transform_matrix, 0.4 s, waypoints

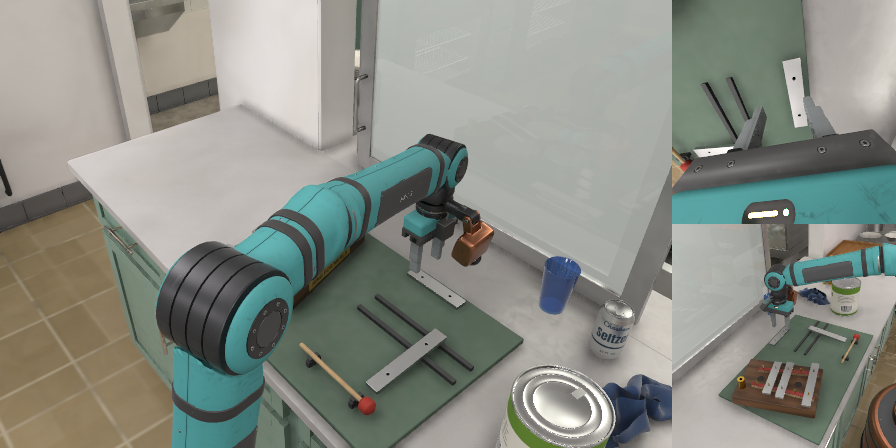R 722 129 95, 0 1 -100, 100 -5 0, 53. Camera -77 -397 865, 58 56 -59, 70 -71 1
matrix: 0.052 0.999 0.003 0.722 0.999 -0.052 0.011 0.129 0.011 0.002 -1.000 0.095; gripper: 0.053

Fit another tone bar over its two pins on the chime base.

matrix: 0.088 0.996 0.009 0.741 0.996 -0.088 0.004 0.109 0.005 0.008 -1.000 0.060
